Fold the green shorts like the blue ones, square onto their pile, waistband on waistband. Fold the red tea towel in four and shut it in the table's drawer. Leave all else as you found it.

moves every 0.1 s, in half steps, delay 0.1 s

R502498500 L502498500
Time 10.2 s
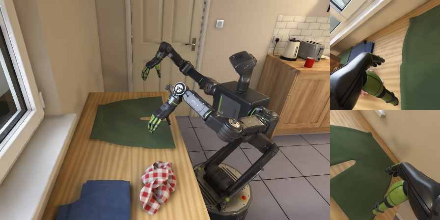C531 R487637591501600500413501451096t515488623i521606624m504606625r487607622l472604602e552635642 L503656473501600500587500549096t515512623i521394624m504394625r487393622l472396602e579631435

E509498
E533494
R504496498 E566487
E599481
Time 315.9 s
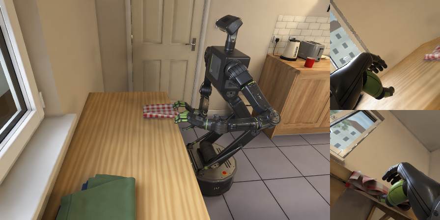C531 R531690573403521485479402497041t515520624i521575625m504577625r488576622l472579609e600684653 L532664491429567522564575481055t515488624i521418625m504418625r487418621l472416609e653648490

R504496503t500506500i500497500r500495500l501495500
Rt500502500m500495500r500497500l500498500
R502498500t501509499i500495500m500496500r500496500l500497500
R504498501t500500501i500497500m500496500r500498500
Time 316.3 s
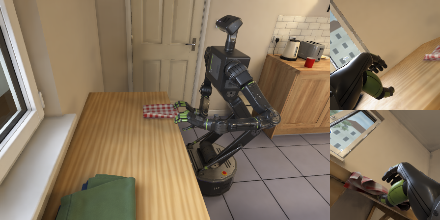C531 R532690573403521485479402497034t515524624i521572625m504574625r488572622l472575609e601684654 L532664491429567522564575481055t515488624i521418625m504418625r487418621l472416609e653648490

Rt500507499i500496499r500496500l500495500
R500498502t501518495i500490498m500494499r500496500l500495500
Rt500498500i500501500m500498500r500501500l500501500
Rm500499500
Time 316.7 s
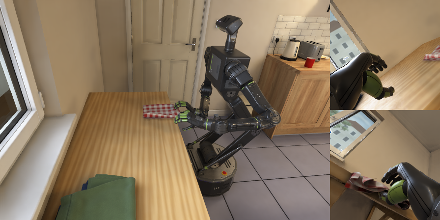C531 R533689573403521485479402497016t516536622i521564624m504569625r488568622l472570609e601684654 L532664491429567522564575481055t515488624i521418625m504418625r487418621l472416609e653648490

hold
hold
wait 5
Rt500504500i500499500m500499500r500495500l500495500
Rt501517496i500492499m500496499
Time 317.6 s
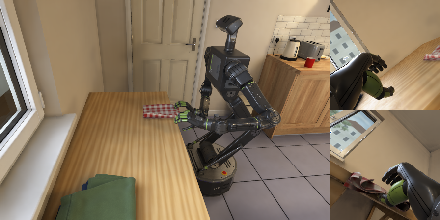C531 R533689573403521485479402497032t515524624i521570625m504571625r488571622l472573609e601684654 L532664491429567522564575481055t515488624i521418625m504418625r487418621l472416609e653648490

Rt500506499i500498500m500499500
Rt502518495i500491498m500494499r500497500l500497500
Rt499495502i500498501m500496501
hold
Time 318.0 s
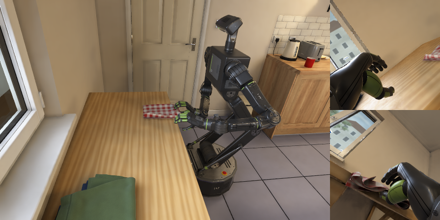C531 R533689573403521485479402497012t516538621i521563624m504566624r488565622l472567609e601684654 L532664491429567522564575481055t515488624i521418625m504418625r487418621l472416609e653648490

Rt500502500i500498500m500499500r500496500l501496500
Rt500496501i500501500r500500499l501500500
Rt500501500i500498500m500499500r500494500l500494500
R498500502t501510497i500493498m500496499
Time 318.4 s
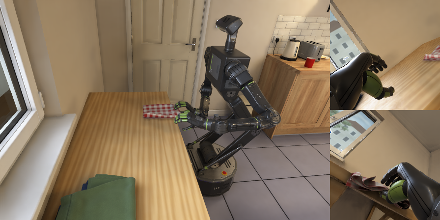C531 R533689573403521485479402497014t515534623i521563625m504564625r488563621l473565609e601684654 L532664491429567522564575481055t515488624i521418625m504418625r487418621l472416609e653648490

Rt500504499i500498499m500499500r500497500l500497500
Rt502517494i499492497m500495498r500498500l500499500
Rt500498501i500501501m500500501l500499500
Rt501507498i500496499m500498499
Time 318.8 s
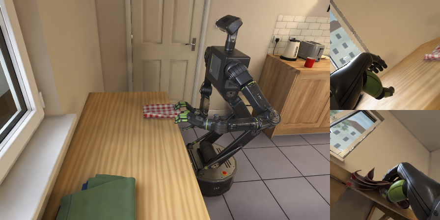C531 R533690573403521485479402497004t516541622i521559624m504561624r488559622l472561609e601684654 L532664491429567522564575481055t515488624i521418625m504418625r487418621l472416609e653648490

Rt502516494i500490497m500496499r500499500l500498500
Rt501516494m500495498r500498500
Rt503524488i499485495m501493498
Rt504529483i499481492m501491496r500498500l500498500
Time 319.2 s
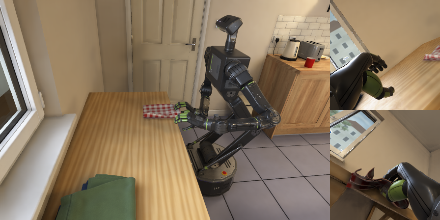C531 R533690573403521485479402497003t516541622i521559624m504559624r488557622l472559609e601684654 L532664491429567522564575481055t515488624i521418625m504418625r487418621l472416609e653648490

Rt504531482i499480491m501491496r500498500
Rt504531482i499479491m500491496
Rt503532482r500498500l501499500
R498500502t503532481m500490496l501498500
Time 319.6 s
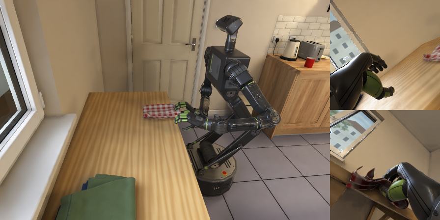C531 R533690573403521485479402497000t517542622i528557624m504558624r487555622l472557609e601684654 L532664491429567522564575481055t515488624i521418625m504418625r487418621l472416609e653648490

Rt505530482i491484493m500489496r500498500
Rt506529483l500498500
hold
Rt507529483i493483492r500498500
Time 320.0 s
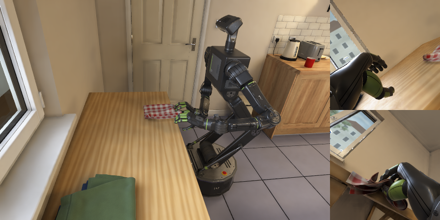C531 R533690573403521485479402497000t513547621i526555624m503559624r487553622l473555609e601684654 L532664491429567522564575481055t515488624i521418625m504418625r487418621l472416609e653648490

Ri494482492m502488496l500499500
Ri494481491m502487495
Rt508529482l500499500
hold
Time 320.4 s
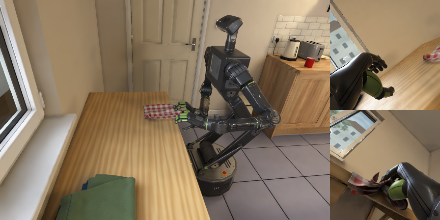C531 R533689573403521486479402497000t512547621i524555625m503559625r487552622l472553609e601684654 L532664491429567522564575481055t515488624i521418625m504418625r487418621l472416609e653648490

Ri496480491
hold
R498496502500500498500r500499499
R496484501501500494500i499479490
R494472501502500490500t510530482m502485494l500499500
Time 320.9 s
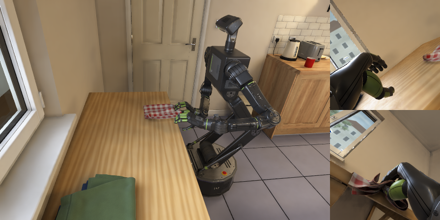C531 R532688573404523486477403496000t510547621i520555625m502560626r487552622l472553609e602684654 L532665491429567522564575481055t515488624i521418625m504418625r487418621l472416609e653648490

R492460501502500486500r500499500
R488456500501500482500
R486456498501500482500e528498492
R482454497503500482500
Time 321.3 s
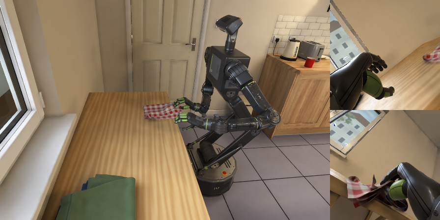C531 R530680573407535486465406495000t510546621i520555625m502560626r487552622l472552609e606684655 L532664491429567522564575481055t515488624i521418625m504418625r487418621l472416609e653648490

R482456499503500482500
R482456499503500484500
R480456501503500484500
R478456500503500484500e496500475
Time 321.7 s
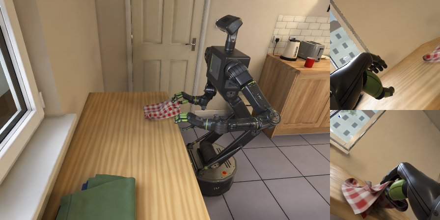C531 R526671572413547487453412493000t510546621i520555625m502559626r487552622l472552609e611683650 L532664491429567522564575481055t515488624i521418625m504418625r487418621l472416609e653648490

R478458499501500484500e475502478
R476460498501500484500e468500475
R474460498503502484500e462498472
R472460498503502484500i499478490e456498469
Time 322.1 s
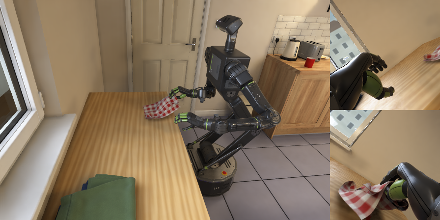C531 R521662571419558488443418492000t510546621i520555625m502559626r487552622l472552609e604684645 L532664491429567522564575481055t515488624i521418625m504418625r487418621l472416609e653648490

R472460498503500484500e452496468
R476464500502500486500e454496470
R484472501502500488500r500498500e463494478
R490482500t509531481e476496486
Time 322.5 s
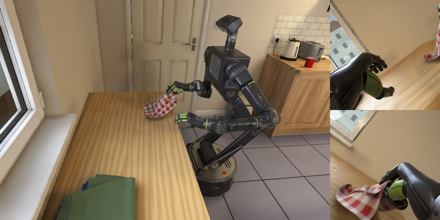C531 R517656571426566489434425490000t511546621i523554625m503559626r487551622l472552609e595683639 L532665491429567522564575481055t515488624i521418625m504418625r487418621l472416609e653648490

Re489498492
hold
hold
hold
hold
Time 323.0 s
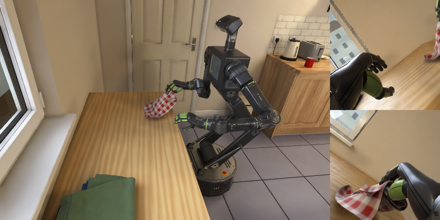C531 R517655570426567489434426490000t511546621i523554625m503559626r487551622l472552609e594683638 L532664491429567522564575481055t515488624i521418625m504418625r487418621l472416609e653648490

hold
Re479498507
Re442496521
R498498502e416490529
R497498504e408482528
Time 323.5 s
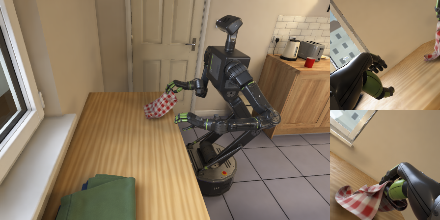C531 R517655570426567489434425490000t511546621i523554625m503559626r487551622l472552609e583682643 L532665491429567522564575481055t515488624i521418625m504418625r487418621l472416609e653648490

R498498502498500498500e409476524
Re414470519
R500498502e415464515 L500498502
Re417458511
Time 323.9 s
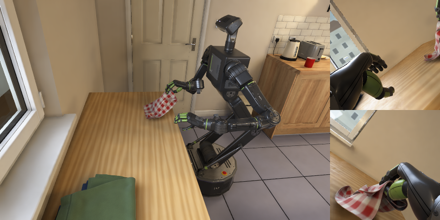C531 R517655570427567489434426490000t511546621i523554625m503559626r487551622l472552609e563675648 L532665491429567522564575481055t515488624i521418625m504418625r487418621l472416609e653648490

Re422452508
Re427448502
Re431444499
R500496502e436440494
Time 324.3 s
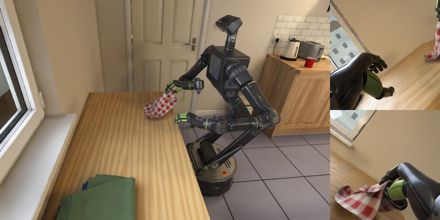C531 R517655570427567489434426490000t511546621i523554625m503559626r487551622l472552609e547664649 L532665491429567522564575481055t515488624i521418625m504418625r487418621l472416609e653648490

Re441438491
Re447436488
R496492501501500496500e461450488
R492482501501500492500e481474491
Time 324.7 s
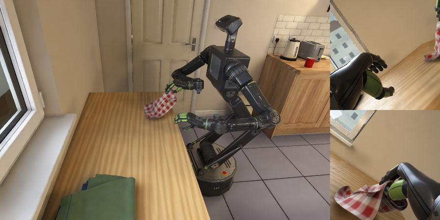C531 R516654571427568489433426490000t511546621i523554625m503559626r487551622l472552609e536651648 L532665491429567522564575481055t515488624i521418625m504418625r487418621l472416609e653648490

R488470500502500488500e489484492
R482460499503500484500e489482490
R480456499503500480500e490480488
R480456499501500480500e490480486
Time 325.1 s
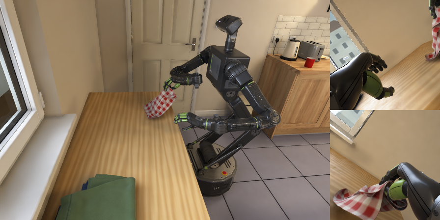C531 R513647570436576491425435489000t511546621i523554625m503559626r487551622l472552609e533647646 L532665491429567522564575481055t515488624i521418625m504418625r487418621l472416609e653648490

R478456499501500482500
R478456499503500482500
R480456501503500482500
R480456501501500482500
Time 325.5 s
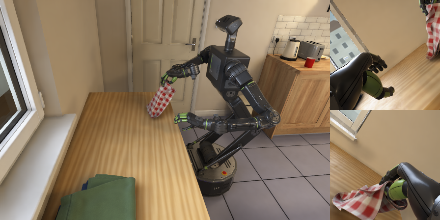C531 R508638569447585492416447487000t511546621i523554625m503559626r487551622l472552609e531643643 L532665491429567522564575481055t515488624i521418625m504418625r487418621l472416609e653648490

R478456499501500482500t509532481
R476456498503500482500e471432493
R480456499503500482500e461406504
R482456501503502482500l500499500e471418502
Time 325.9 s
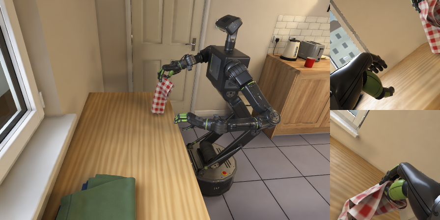C531 R504629569460591494410459486000t511546621i523554625m503559626r487551622l472552609e526629641 L532665491429567522564575481055t515488624i521418625m504418625r487418621l472416609e653648490

R490458498501500480500e483432495
R497458495501500480500e487434494
R499464496501500484500e491444494
R500472498502500488500e495460495
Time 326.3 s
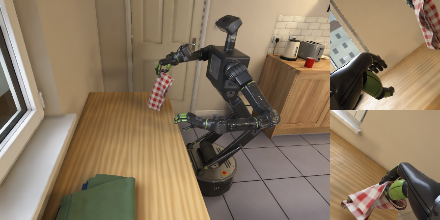C531 R502621567473596496405473486000t511546621i523554625m503559626r487551622l472551609e522615640 L532665491429567522564575481055t515488624i521418625m504418625r487418621l472416609e653648490

R502484502501500492500
R502492502
R502496502
hold
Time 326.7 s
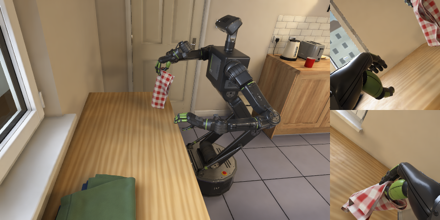C531 R502620567477597496404476486000t511546621i523554625m503559626r487551622l472551609e522613640 L532665491429567522564575481055t515488624i521418625m504418625r487418621l472416609e653648490

hold
hold
hold
R504496503
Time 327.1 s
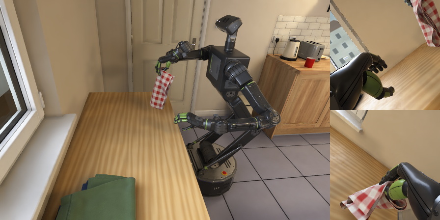C531 R502620567476597496404476486000t511546621i523554625m503559626r487551622l472551609e522613640 L532665491429567522564575481055t515488624i521418625m504418625r487418621l472416609e653648490

R506496503
hold
hold
hold
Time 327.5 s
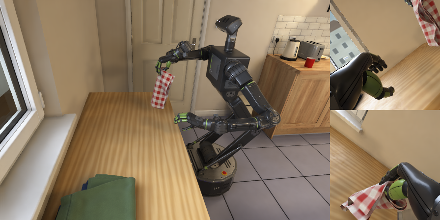C531 R503619567476597496404476486000t511546621i523554625m503559626r487551622l472551609e522613640 L532665491429567522564575481055t515488624i521418625m504418625r487418621l472416609e653648490

hold
hold
hold
hold
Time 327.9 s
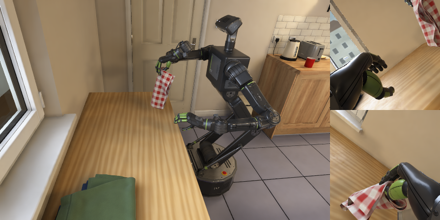C531 R503619567476597496404476486000t511546621i523554625m503559626r487551622l472551609e522613640 L532665491429567522564575481055t515488624i521418625m504418625r487418621l472416609e653648490

hold
hold
hold
hold
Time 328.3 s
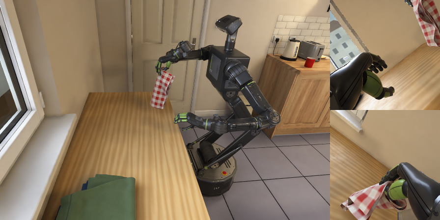C531 R503619567476597496404476486000t511546621i523554625m503559626r487551622l472551609e522613640 L532665491429567522564575481055t515488624i521418625m504418625r487418621l472416609e653648490

hold
hold
hold
hold
hold
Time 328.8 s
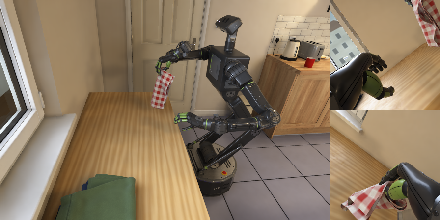C531 R503619567476597496404476486000t511546621i523554625m503559626r487551622l472551609e522613640 L532665491429567522564575481055t515488624i521418625m504418625r487418621l472416609e653648490

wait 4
B496505500
B490513500
B483522500
B476530500
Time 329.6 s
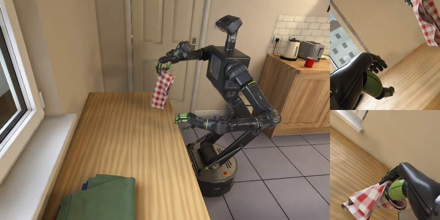C531 R505620565477597496404476486000t511546621i523554625m503559626r487551622l472551609e527613635 L534664488429567521564574481055t515488624i521418625m504418625r487418621l472416609e658648486

B470537500
B465542500
B462547500
B460550500
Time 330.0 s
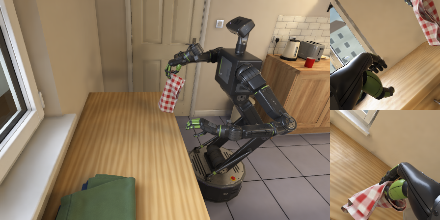C531 R523619549476597496404476486000t511546621i523554625m503559626r487551622l472551609e545613619 L552665473429567522564575481055t515488624i521418625m504418625r487418621l472416609e676648470

B460550500
B461549500
B463546500
B466543500
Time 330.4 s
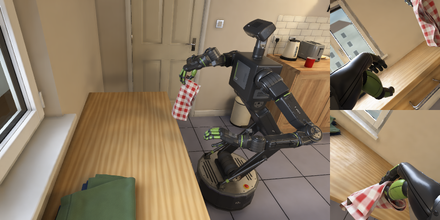C531 R544619530476597496404476486000t511546621i523554625m503559626r487551622l472551609e565613601 L573665453429567522564575481055t515488624i521418625m504418625r487418621l472416609e696648451

B471537500
B476530500
R495500505 B482522499
B489513499
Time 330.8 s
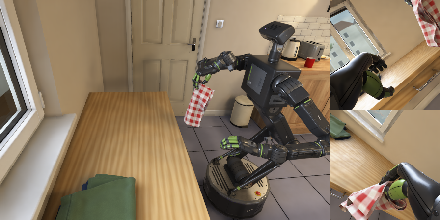C531 R559619517476597497404476486000t511546621i523554625m503559626r487551622l472551609e578613589 L587665440428566522564575481055t515488624i521418625m504418625r487418621l472416609e709648439

B495505500
hold
hold
hold
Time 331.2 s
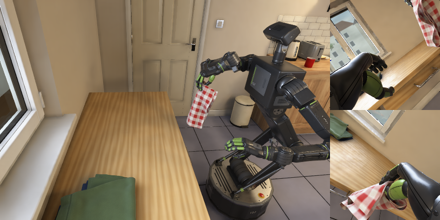C531 R560619516476597496404476486000t511546621i523554625m503559626r487551622l472551609e580613588 L589664439429567522564574480055t515488624i521418625m504418625r487418621l472416609e711648438

hold
hold
hold
hold
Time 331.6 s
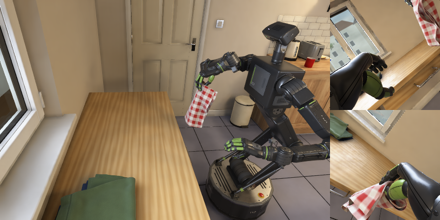C531 R560619515476597496404476486000t511546621i523554625m503559626r487551622l472551609e580613588 L589665439429567522564575481055t515488624i521418625m504418625r487418621l472416609e711648438

hold
hold
hold
hold
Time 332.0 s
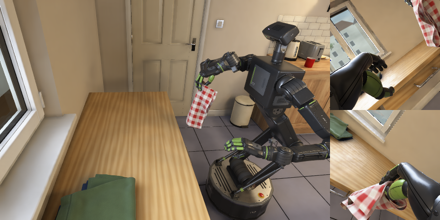C531 R560619516476597496404476486000t511546621i523554625m503559626r487551622l472551609e580613588 L589665439429567522564575481055t515488624i521418625m504418625r487418621l472416609e711648438

hold
hold
hold
hold
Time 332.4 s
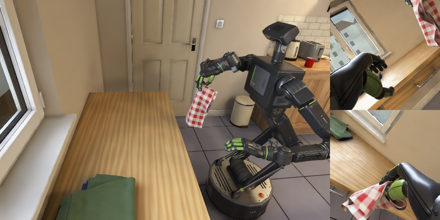C531 R560619516476597496404476486000t511546621i523554625m503559626r487551622l472551609e580613588 L589665439429567522564575481055t515488624i521418625m504418625r487418621l472416609e711648438

hold
hold
hold
hold
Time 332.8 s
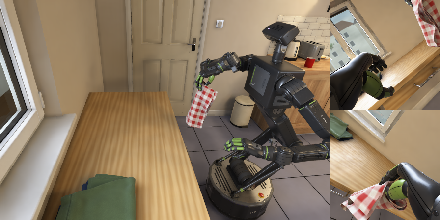C531 R560619516476597496404476486000t511546621i523554625m503559626r487551622l472551609e580613588 L589665439429567522564575481055t515488624i521418625m504418625r487418621l472416609e711648438

hold
hold
hold
hold
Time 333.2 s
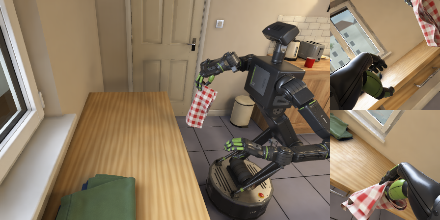C531 R560619516476597496404476486000t511546621i523554625m503559626r487551622l472551609e580613588 L589665439429567522564575481055t515488624i521418625m504418625r487418621l472416609e711648438

hold
hold
hold
hold
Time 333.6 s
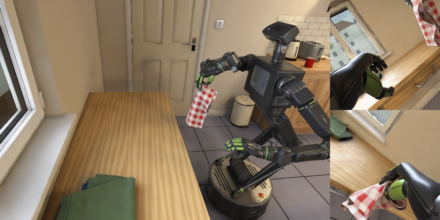C531 R560619516476597496404476486000t511546621i523554625m503559626r487551622l472551609e580613588 L589665439429567522564575481055t515488624i521418625m504418625r487418621l472416609e711648438

hold
hold
hold
hold
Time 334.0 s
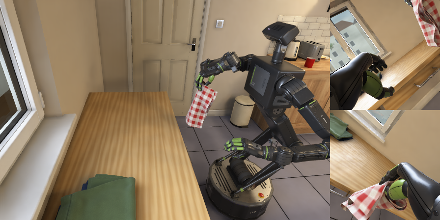C531 R560619516476597496404476486000t511546621i523554625m503559626r487551622l472551609e580613588 L589665439429567522564575481055t515488624i521418625m504418625r487418621l472416609e711648438

hold
hold
hold
L498508510500496500500i500501500
